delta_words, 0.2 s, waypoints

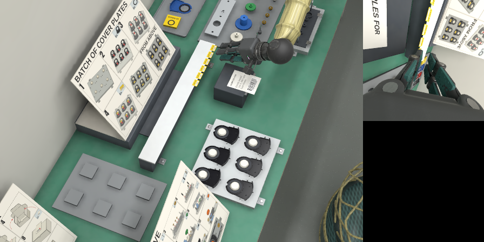R 90 1593 1309, -75 50 43, -46 -86 20, 16. Base. Camera 1716, -3 84 54, 100 4 0

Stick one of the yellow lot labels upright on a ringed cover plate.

R left 3 up 2 away 62 tipaway 3 cw 1 tipleft 5 open 1 B500500500
